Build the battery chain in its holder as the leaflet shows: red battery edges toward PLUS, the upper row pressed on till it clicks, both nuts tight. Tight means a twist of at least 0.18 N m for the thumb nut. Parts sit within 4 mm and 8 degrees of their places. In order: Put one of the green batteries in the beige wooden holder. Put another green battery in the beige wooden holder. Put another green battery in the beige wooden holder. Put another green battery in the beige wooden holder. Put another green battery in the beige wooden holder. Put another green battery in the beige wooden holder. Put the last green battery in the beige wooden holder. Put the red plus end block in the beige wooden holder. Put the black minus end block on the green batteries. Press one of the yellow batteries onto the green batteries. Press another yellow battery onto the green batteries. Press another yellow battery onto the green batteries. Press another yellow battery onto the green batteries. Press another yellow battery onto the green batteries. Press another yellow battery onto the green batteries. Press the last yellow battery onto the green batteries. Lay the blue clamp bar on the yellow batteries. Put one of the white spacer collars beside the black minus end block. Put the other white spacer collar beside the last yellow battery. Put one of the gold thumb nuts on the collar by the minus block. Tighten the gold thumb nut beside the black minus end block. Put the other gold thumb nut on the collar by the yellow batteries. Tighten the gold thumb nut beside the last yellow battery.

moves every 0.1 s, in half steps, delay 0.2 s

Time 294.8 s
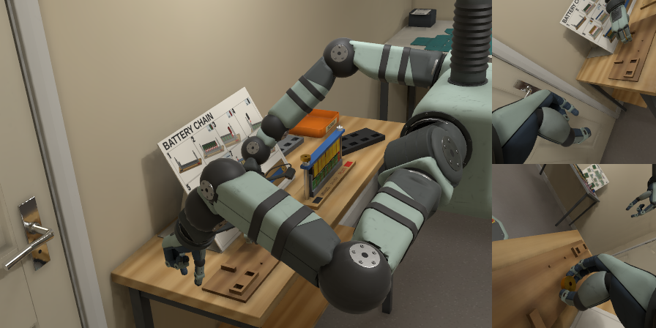C526 R494692555500600500475501403019t513524604i520556605m505555605r491534552e552597595 L465657469500600500565500424016t513481605i513440605m505464562r491466555e528618408

R547426573500496500500t502520493i499489497m500490496r500500498
R558438590499494498500
R564450600499492498500r500501498
R565458602500492500500t501518494i498491497m499492497
R565464602500492500500t501516495r500501498
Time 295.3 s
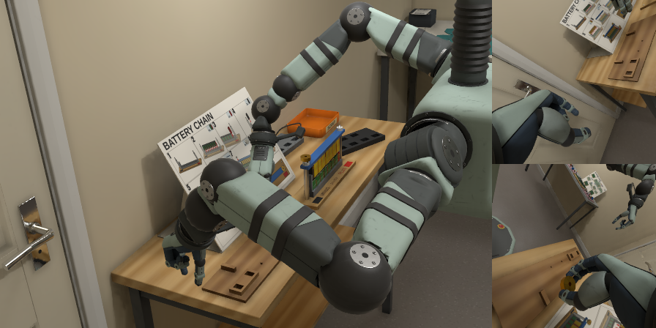C526 R505673573500600501479501402019t513523604i520555605m506555605r491534549e566580607 L465656469500600501565500424016t513481605i513440605m505464562r491466555e528618408

R566468603499492498500t501515496i498492498m499493498
R568472605499492498500t501514496r500501499
R568476605502490499500i499493498
R568480605502490499500t501514496
R568486605500492500500t501513497
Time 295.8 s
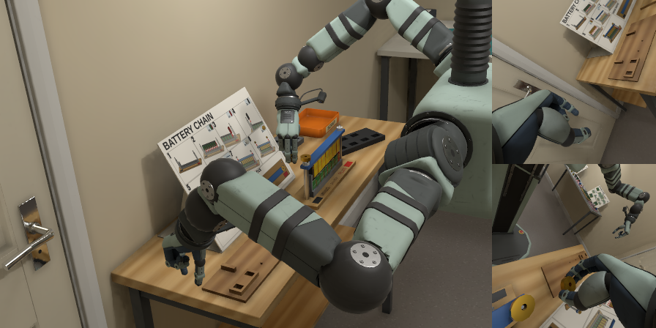C526 R521664599500600500486500401020t513523604i519556605m505555605r491535547e580574616 L465656469500600501565500424016t513481605i513440605m505464562r491466555e528619408

R567494608500492500500m501494497
R569498609500492497500
R569504606500492497500
R566508603500492500500
R563508599502494499500t500515496
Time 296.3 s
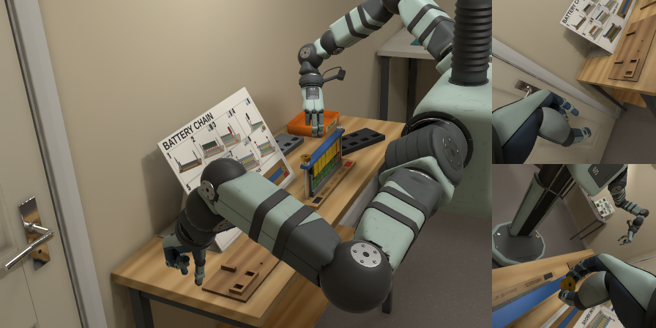C526 R539661629500600500494500400020t512522604i520555605m505555605r491536547e590575622 L465656469500600501565500424016t513481605i513440605m505464562r491466555e528619408

R559508591502494499500
R549510576
R541514562502498499500
R529518541
R516518523
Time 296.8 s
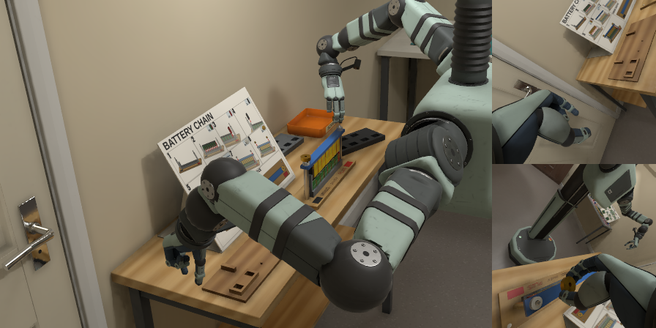C526 R555664655500600500500500400020t511523604i520555605m506555605r491536547e595586630 L466656469500600500565500424016t513481605i513440605m505464562r491466555e528619408

R506510508
Rt502515496m499493498
R503500497
hold
R502498499
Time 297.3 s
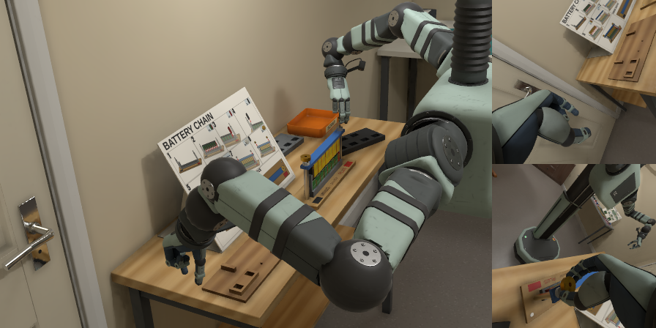C526 R559668662500600500501500400020t511523604i520555605m505555605r491536547e596592633 L465656469500600500565500424016t513481605i513440605m505464562r491466555e528619408

hold
R500500500500498503500
R498502501501498504500
R496504501502500506500
R494504502501500507500t502514496
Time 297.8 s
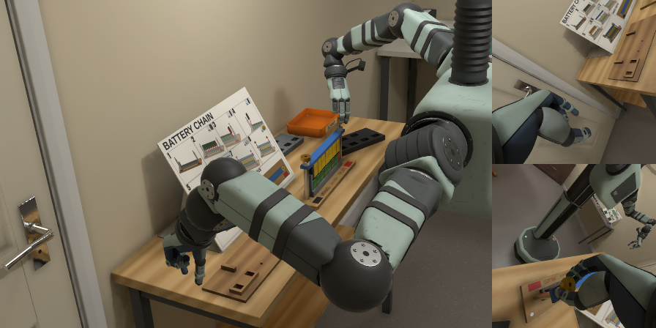C526 R558668662500600500501500400020t512523604i520555605m505555605r491536547e596593633 L465656469500600500565500424016t513481605i513440605m505464562r491466555e528618408

R497504503
R498504501
R500504500
R502504499
R503506497
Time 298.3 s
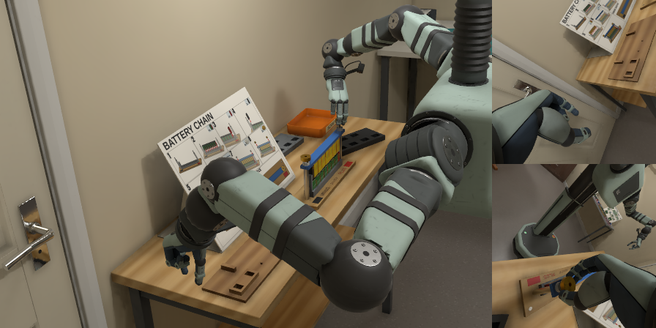C526 R557669663496600501501501400020t512523604i520555605m505555605r491536547e596595633 L466656469500600500565500424016t513481605i513440605m505464562r491466555e528618408

R503506497
hold
hold
R504500499
hold
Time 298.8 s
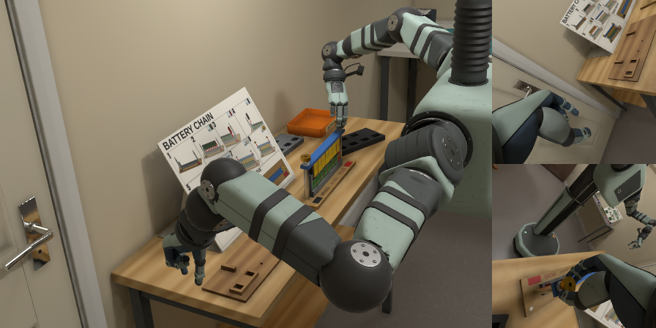C526 R557671662496600501502501400020t512523604i520555605m505555605r491536547e596595633 L465656469500600500565500424016t513481605i513440605m505464562r491466555e528618408

hold
R502498499499522496500
R500496497496550493500
R500498497496578495500
R503498497497600500500
R503498497498608501500e598462503
R502500496500610500500
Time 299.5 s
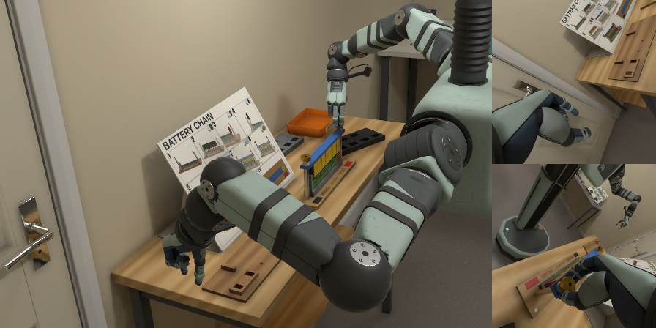C526 R556671662500600500466500406020t512523604i520555605m505555605r491536547e602592634 L465656470500600500565500424016t513481605i513440605m505464562r491466555e528619408

R502500496500610500500
R501500494498610501500
R501502494498608501500
R501502494499608498500
R501502494499610498500
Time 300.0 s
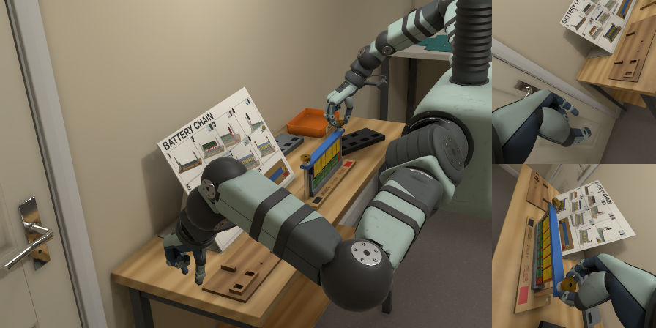C526 R556670662500600500401500483020t511522604i519555605m505555605r491536547e629585633 L466656469500600500565500424016t513481605i513440605m505464562r491466555e528618408

R502500496500610500500e475480497
R502500496500602500500e446480500
R502500496500594500500t505514496m500492497
R503498497500594500500
R502498499500596500500
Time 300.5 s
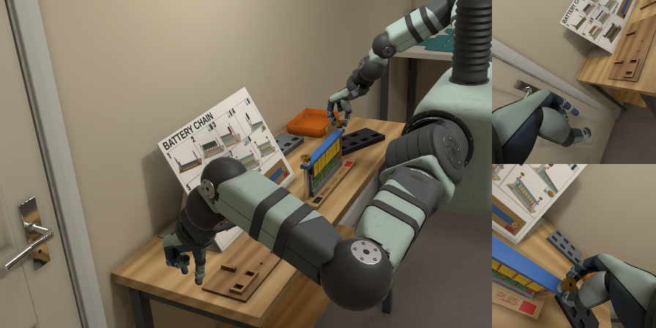C526 R556670662499600500434500575020t510523604i520555605m505556605r491536547e629581631 L466656469500600500565500424016t513481605i513440605m505464562r491466555e528618408

R500498497500598500500
R499496498500604500500
R500496500499610498500e373516462
R502496499500612500500e377520451
R502496499500610500500e386530443
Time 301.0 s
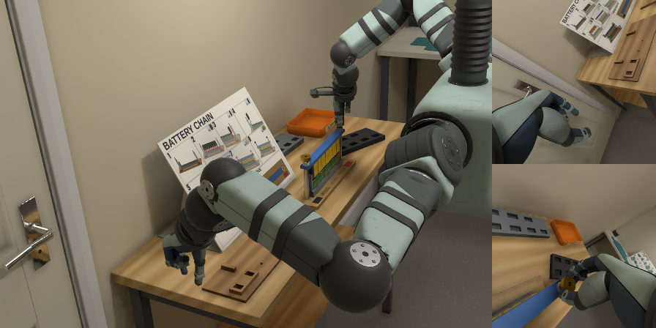C526 R556671662499600500521501598020t513523604i520556605m505555605r491536547e596576626 L465656469500600500565500424016t513481605i513440605m505464562r491466555e528619408

R502494499500606500500e400548447
R500494500501592502500e423558462
R500494500501550502500
hold
R502494499498500501500
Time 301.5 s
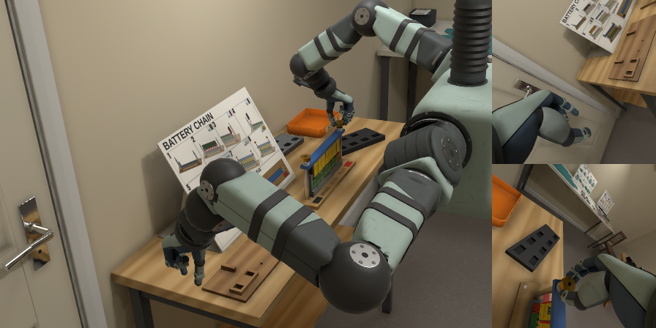C526 R556671662500600500594500534020t513523604i520556605m505555605r491536547e569586613 L465656469500600500565500424016t513481605i513440605m505464562r491466555e528619408

hold
hold
R502498499t501509498i499495499m500495498
R503500497500496500500t500502500i500499500m500499500
Rt500499500i500501500m500501500
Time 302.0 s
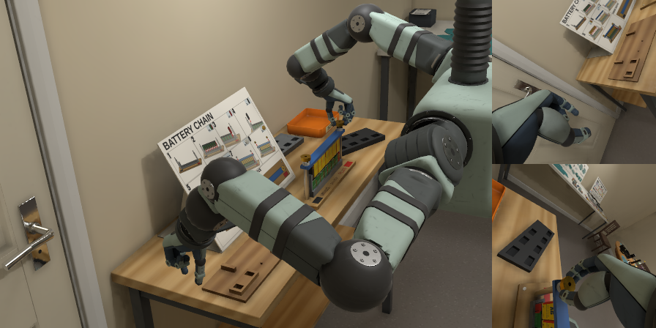C526 R556671662500600499596500528020t512523604i520556605m505555605r491536547e567588613 L466656469500600500565500424016t513481605i513440605m505464562r491466555e528618408

R502500499500492500500
R503500500500474500500t500499500m500501500
R504500499500450500500t500499500i500501500
R504500499500422500500t500496500i500503500m500503500
R503500500500400500500t500495500i500505500m500506500r500499503
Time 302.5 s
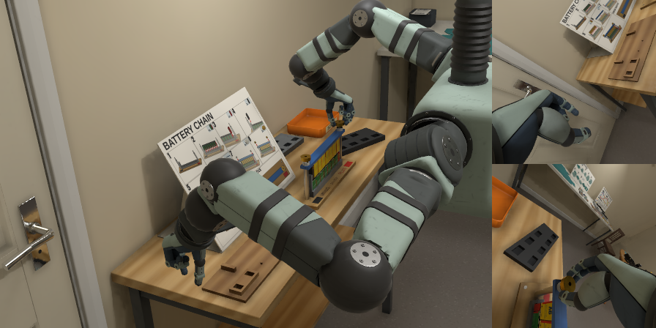C526 R556671662500600500591500542024t512522604i520558605m505558606r491536547e569585613 L465657469500600500565500424016t513481605i513440605m505464562r491466555e528618408

R503500500500390500500i500504500r500499504
R503500500500388500500i500501500m501503500r500499504
R503500500500390500500m501500500r500499505
R504500499500394500500t501499500
R504502499500398500500r500500503
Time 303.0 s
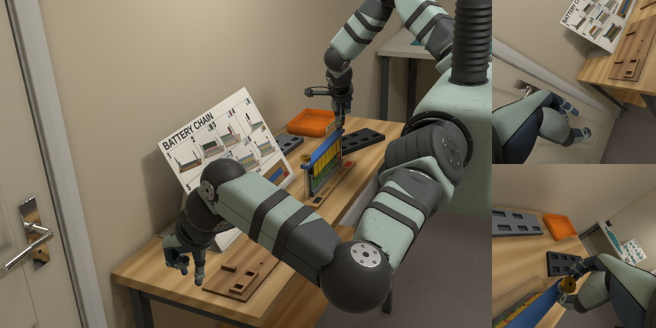C526 R556671662500600499514501599033t512517604i520563606m505563606r491534551e585569615 L465656469500600501565500424016t513481605i513440605m505464562r491466555e528618408

R504502502501402502500
R503500503498400501500
R503500503500396500500
R503500503501392502500
R503500503500388500500e528542528
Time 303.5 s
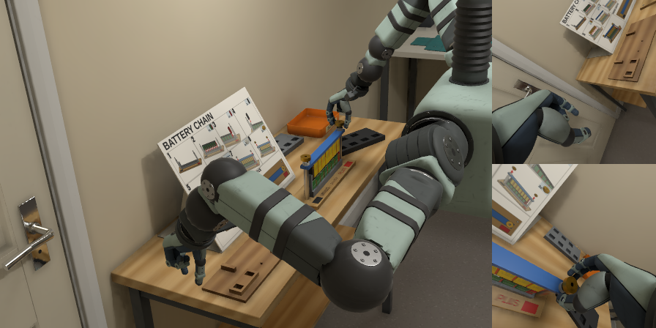C526 R556671661500600500420500560034t513516604i520562606m506563606r491534555e615568624 L466656469500600501565500424016t513481605i513440605m505464562r491466555e528618408

R504500502500386500500
R504498502500388500500
R504498502502388499500
R503498500502388499500
R503498500500388500500
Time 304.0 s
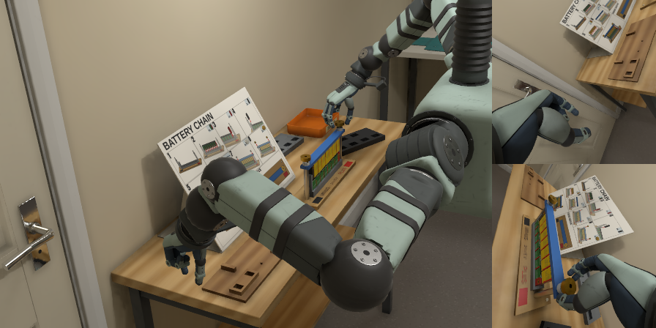C526 R556671662500600500405500468034t513516604i520562606m506563606r491534555e616577630 L466656469500600500565500424016t513481605i513440605m505464562r491466555e528618408

R504498499499388498500
R504498499500388497500
R502496499502388499500
R503496497502390499500e432554486
R502498496502390499500e430530477
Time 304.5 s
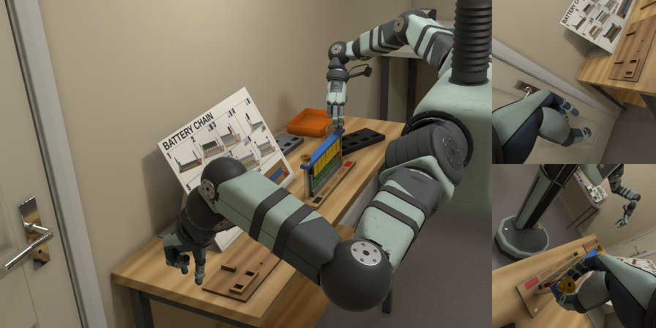C526 R556671662499600500485500401034t513516604i520562606m506563606r491534555e600598635 L466656469500600500565500424016t513481605i513440605m505464562r491466555e528618408

R500496497500388497500t500503500i500496500m500496500e433512472
R500496497502388499500t500506500i500492500m500492500
R502496499502410499500t500509501i500494500m500494500e456496474
R503498497500448497500t500504500i500494499m500494499
R503498497500480500500t500499500i500497499m500498499
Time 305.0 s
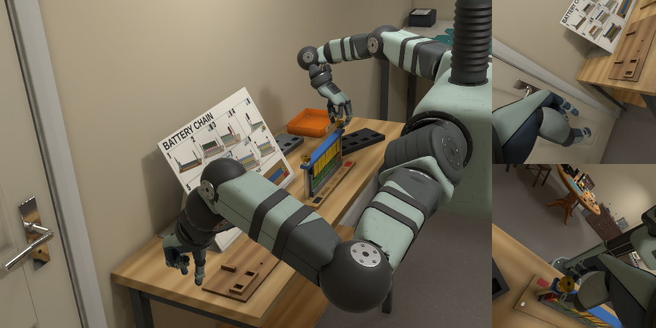C526 R556671662499600500578501438025t513520604i520558606m506557606r491534555e583605629 L465657469500600500565500424016t513481605i513440605m505464562r491466555e528619408

Rt500505498i499494498m499496498
R504498502500514500500t501512497i499492498m499495498r500500498
R503498500500536500500t501515495i499491497m500492497
R503500500500564500500t502514496i499491498r500500498
R503500500500594503500t502509498i499493499m500495499r500500498
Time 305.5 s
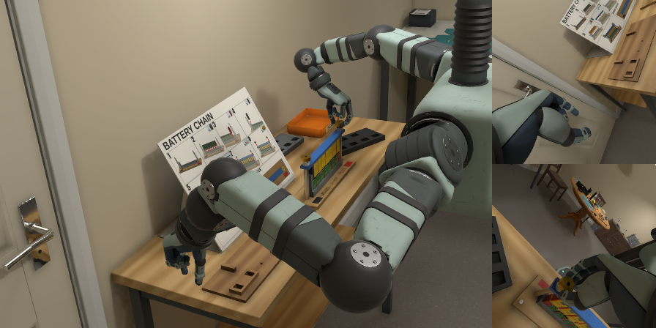C526 R556671662500600500583500444020t512523604i520556605m505555605r491534554e580604627 L465656469500600500565500424016t513481605i513440605m505464562r491466555e528619408

R504500499500610503500t503509498m499495498r500500498
R506500501498614501500i498492498m499494498r500500498
R504502499498614501500t503512497r500500498
R506502498498614501500t503514496i498492498m500494498r500501498
R506502498498614501500t503515496m500494498r500501498
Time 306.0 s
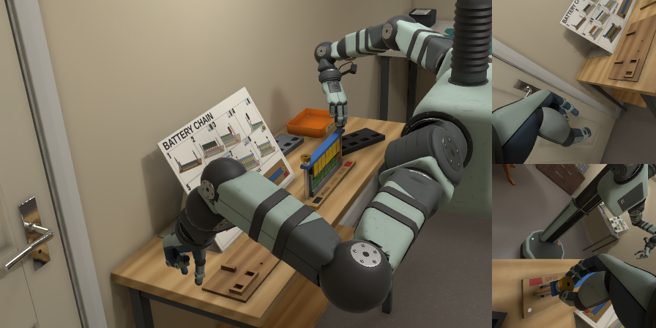C526 R556671662500600500503500400019t512522604i520555606m505554605r491534551e592600633 L465656469500600500565500424016t513481605i513440605m505464562r491466555e528619408

R505504496498614501500t504515496r500501498
R505504496500614500500r500501498
R503504495499614498500
R503506495497614500500
R505506493498614501500
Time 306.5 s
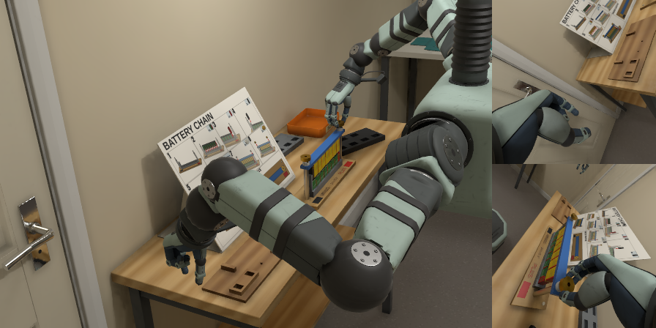C526 R556670663500600500412500452019t511522604i519555606m505553605r491536548e614584633 L466656469500600500565500424016t513481605i513440605m505464562r491466555e528619408

R504506492500614500500
R502506493499614498500
R502504493499610498500
R502504493500602500500
R502504493500598500500
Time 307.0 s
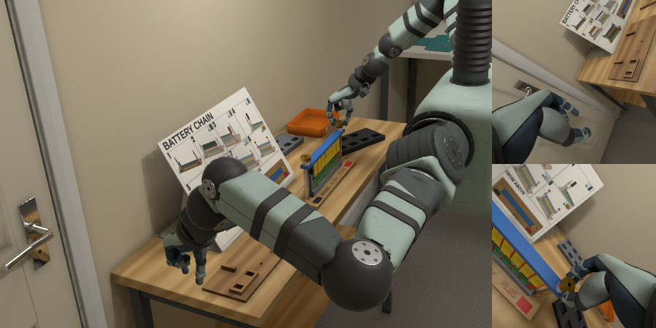C526 R556670663500600499417500556019t510522604i519555606m505554605r491536547e624573627 L466656469500600500565500424016t513481605i513440605m505464562r491466555e528618408

R501504494500596500500t506515496i499491497
R499504496500594500500
R499502496500600500500
R499502498498610501500
R499502498500614500500
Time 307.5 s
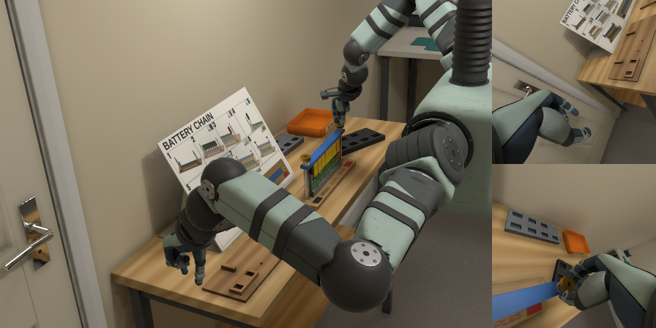C526 R557671662500600500495500600019t512523604i520556605m505554605r491536547e600568622 L466656469500600500565500424016t513481605i513440605m505464562r491466555e528618408

R499502498500614500500
R500502500500612500500
R501502502500608500500e417574475
R498502501500582503500
R497500500501538502500
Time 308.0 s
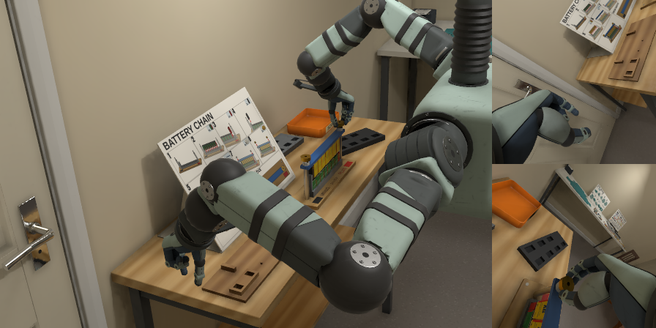C526 R557671662500600500586500552019t513522604i520555605m505553605r491536547e576581616 L465656469500600501565500424016t513481605i513440605m505464562r491466555e528619408

hold
hold
hold
Rt501508498i499495499m500497499e494500492
R500502503498498501500t499500500i500499500m500499500
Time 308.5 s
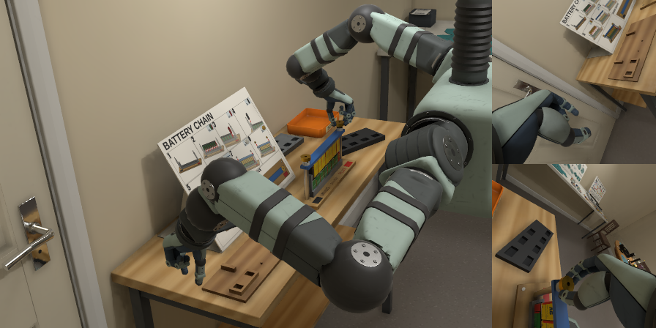C526 R557671662500600500596500527019t513523604i520555605m505553605r491536547e568588614 L466656469500600501565500424016t513481605i513440605m505464562r491466555e528618408

R500502503498496501500t500499500i500501500m500501500
R498502501500492500500e497492490
R498502501500472500500t501499500i500501500m500501500
R501500502500448500500m500501500
R503500500500422500500t500495500i500504500m500505500
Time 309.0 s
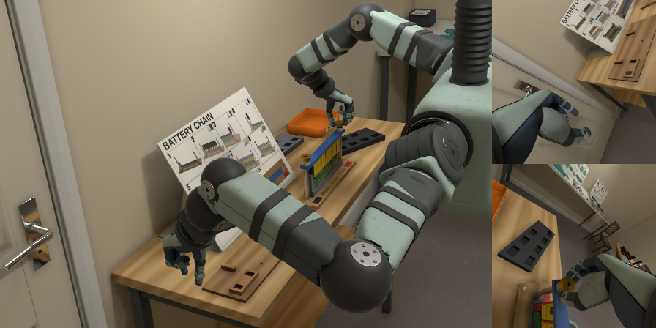C526 R556671662500600500595500532023t512521604i520558606m505555605r491536547e567587613 L465656469500600501565500424016t513481605i513440605m505464562r491466555e528618408

R503500500500398500500i500506499m501508499r500499504
R503500500500390500500m501507499
R502500499500388500500i500502500m501503500r500499505
R503500500500390500500r500499504
R503500500500394500500i500499500m500499500r500499504
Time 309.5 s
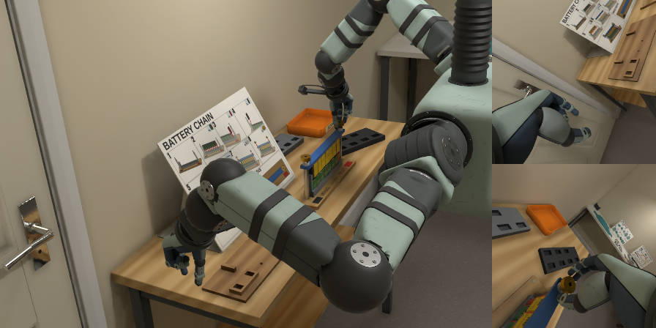C526 R556671662500600500536500593034t513517604i520563605m505564605r491535551e579571613 L465656469500600501565500424016t513481605i513440605m505464562r491466555e528618408

R504502502500398500500m500499500
R504502502501400502500
R504500502501398502500
R504500502500396500500
R504500502500392500500
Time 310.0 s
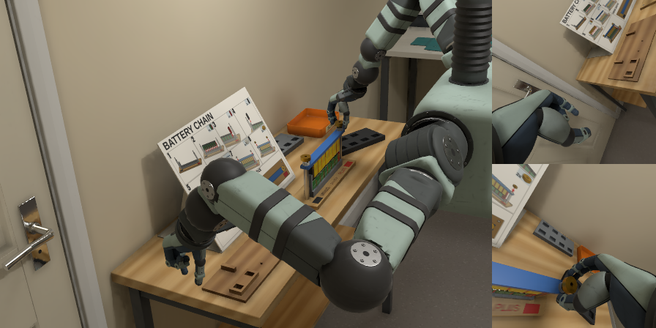C526 R556671661500600500434500575034t512516604i520563605m506563605r491534555e608565621 L466656469500600501565500424016t513481605i513440605m505464562r491466555e528618408

R503500503500388500500
R503500503500388500500
R504500502500386500500e493558532
R503500500502386499500
R504498502502388499500
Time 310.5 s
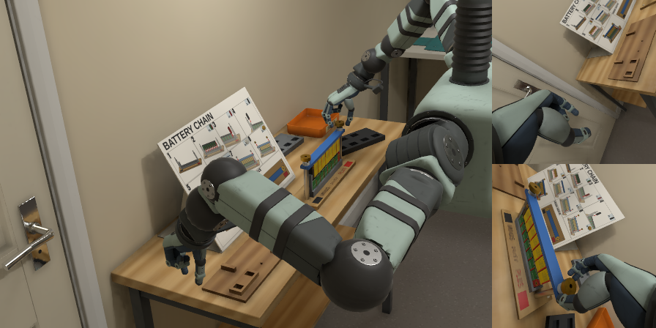C526 R556671662500600500401500490034t513516604i520563605m506563605r491534555e614573628 L466656469500600500565500424016t513481605i513440605m505464562r491466555e528618408

R503498500500388500500
R503498497499388498500
R504498499500388497500
R503496500502390499500e434568495
R503496497502390499500
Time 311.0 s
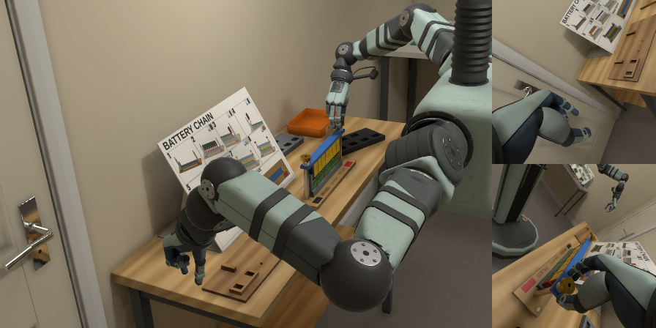C526 R556671662499600500474500403034t513516604i520563605m506563605r491534555e600598635 L466656469500600500565500424016t513481605i513440605m505464562r491466555e528618408

R501496494502388499500e431532479
R500498497502388499500t500503500i500497500m500497500e433514472
R500496497502388499500t500507500i500494500m500493500e438496468
R502496499500410497500t500510500i500491500m500491500
R503496497500450497500t500502500i500499500m500499500
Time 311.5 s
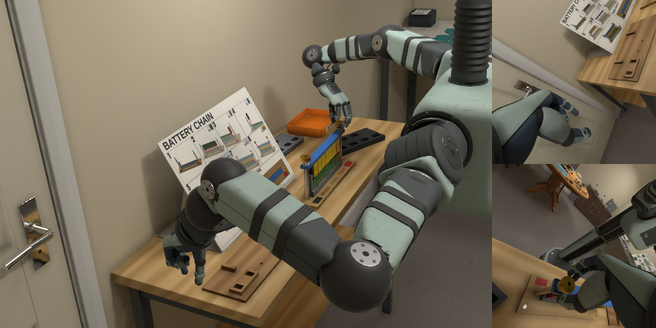C526 R556671662499600500565501424031t513518604i520561605m506561605r491534555e586605631 L465656469500600500565500424016t513481605i513440605m505464562r491466555e528619408

R504498499500480500500t501504499i500498499m500499499r500500499
Rt501510497i499495498m499497498r500500497
R503500500500514500500t501513496i499493498m499495498
R504500499500538500500r500500498
R504500499500564500500t502513496i499492498m500494498r500500498
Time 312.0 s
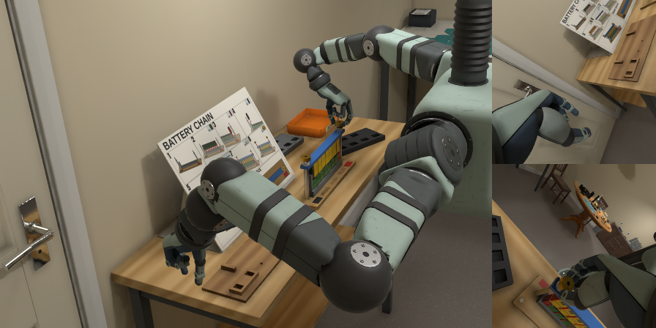C526 R556671662500600500585500447020t512524604i520558605m505556604r491534553e580604628 L465656469500600500565500424016t513481605i513440605m505464562r491466555e528619408

R504500499501592502500r500500498
R506500498500610503500r500500498
R506502498498614501500m500495499r500500498
R506502498498614501500
R506502498498616501500t504514496i499494499r500501498
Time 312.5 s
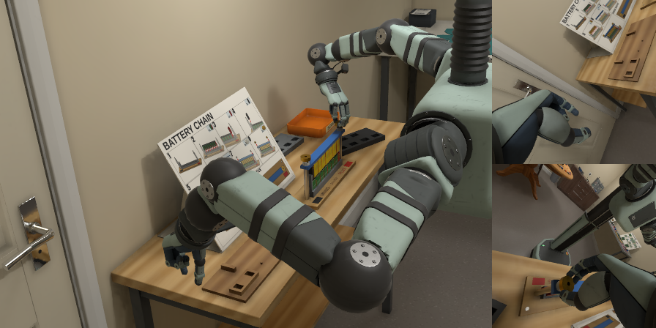C526 R556671662500600500525500403019t511523604i520556605m505555604r491534550e589602632 L465656469500600500565500424016t513481605i513440605m505464562r491466555e528619408

R505502496498616501500
R505504496498614501500
R503504495498614501500r500501499
R503504495500616500500
R502506493499616498500e569458483
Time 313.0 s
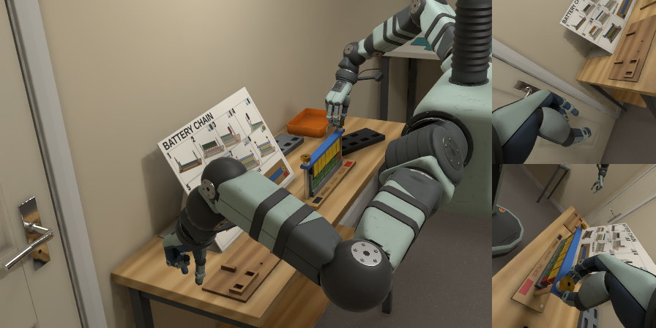C526 R556671663499600500425499434019t511523604i520556605m505555604r491535548e610588634 L466656469500600500565500424016t513481605i513440605m505464562r491466555e528619408

R502506493497614500500
R502506493498614501500
R502506493500616500500
R502506493499610498500t507515496r500501499
R501506494500602500500
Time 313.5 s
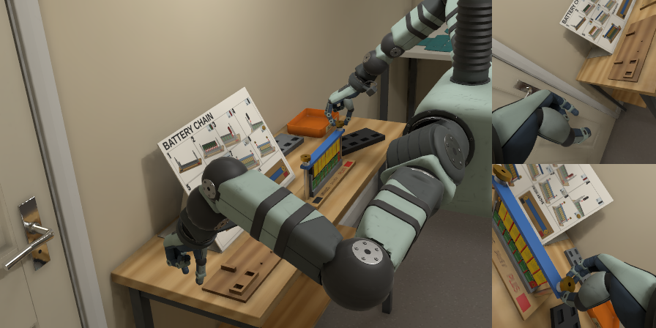C526 R557671663499600500407500537019t510523604i520556605m505555604r491536547e626576629 L466656469500600500565500424016t513481605i513440605m505464562r491466555e528618408

R499504496500598500500
R499504496500596500500
R497504497500596500500
R499502498500602500500
R497502500501610502500t504513496i499492498
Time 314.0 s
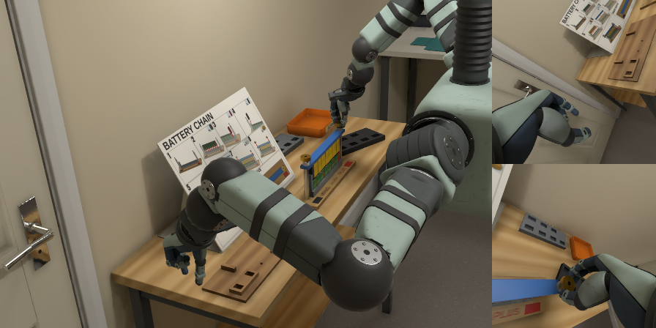C526 R557671662500600500477500597019t513524604i520557605m505555604r491537547e607569624 L466656469500600500565500424016t513481605i513440605m505464562r491466555e528618408

R498502501501614502500
R498502501501614502500
R500504503498612501500e414564474
R500502503498608501500e415568466
R498500501501582502500
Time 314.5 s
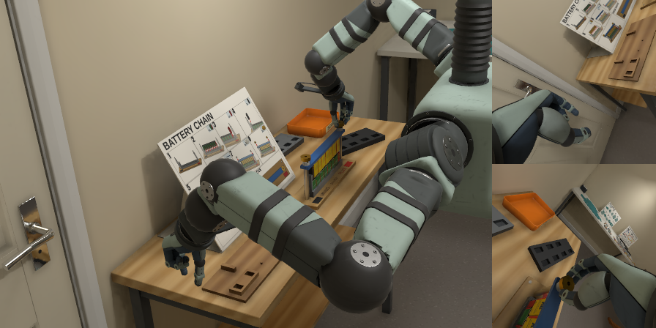C526 R557671662500600500573500568019t513523604i520556605m505555604r491537547e580577618 L465657469500600501565500424016t513481605i513440605m505464562r491466555e528618408

R498502501501538502500
hold
Rt502513496
hold
Rt501507498i499496499m500498499
